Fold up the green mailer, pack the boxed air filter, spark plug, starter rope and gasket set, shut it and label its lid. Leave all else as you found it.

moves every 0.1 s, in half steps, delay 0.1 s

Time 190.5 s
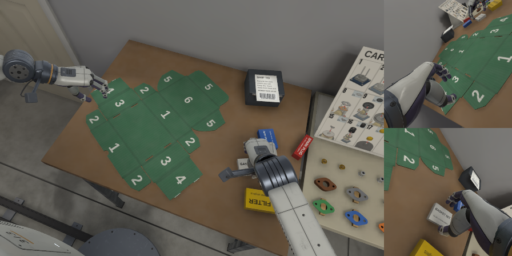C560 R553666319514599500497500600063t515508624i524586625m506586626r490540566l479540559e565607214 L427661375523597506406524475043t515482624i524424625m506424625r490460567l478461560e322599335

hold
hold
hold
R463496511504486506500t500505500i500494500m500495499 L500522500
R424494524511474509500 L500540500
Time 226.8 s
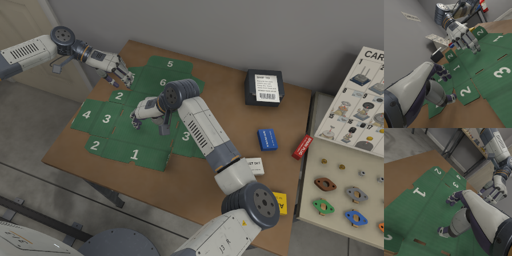C560 R474670351499600500403499523070t515505624i524590626m506589625r490540566l479539559e539634279 L445667393539591489412541524043t515482625i524424626m507425625r490460566l478461559e354620347

hold
hold
R500504498
R500514500e502500496
R500528500e500504496
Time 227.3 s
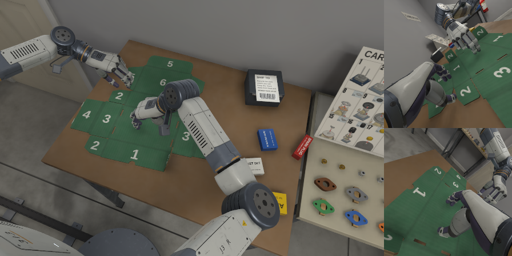C560 R474671351499600500403499523070t515505624i524590626m506589625r490540566l479539559e540634279 L445667393539591489412541524043t515482625i524424626m507425625r490460566l478461559e354620347

R500538500
R500538500
R502536498
hold
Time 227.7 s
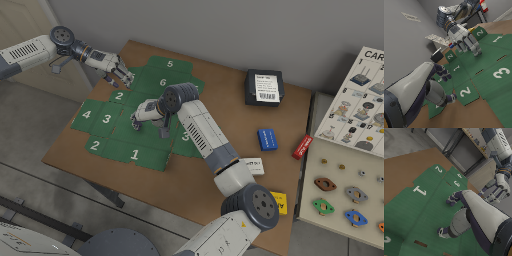C560 R474673351499600502403499524071t515503624i524589626m506588625r490540566l479539559e539635279 L445666393539591490412541524043t515482625i524424626m507425625r490460566l478461559e354620347

Rt500502501
Ri500501500m500502501
Rt500501501i500503500m500504501
Rt500500501i500504500m499506501 L481500491500490500500
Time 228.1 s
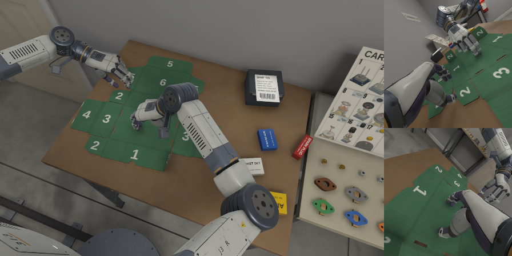C560 R474673351499600501403499524070t515503624i524589626m507588625r490540566l479539559e539635279 L445666393539591489412541524043t515482625i524424626m507425625r490460566l478461559e354620347

L454498474500478500500e407486471
Ri500504499m499507500 L449506470498478500500
R504536498498500502500t500499500i500504499 L471518482498488500500
R504536500t500499500m500507501 L498530498
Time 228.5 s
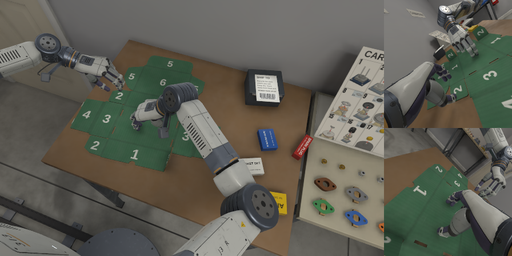C560 R474673351500600502403500523072t515503625i523591625m506590625r490540566l479539559e539635279 L438666388540591494410541514043t515482625i524424626m507425625r490460566l478461559e342618343

Rt501499500m500507501 L504532506
Ri500499500 L512524503
Ri500498501 L520512500
L522506500
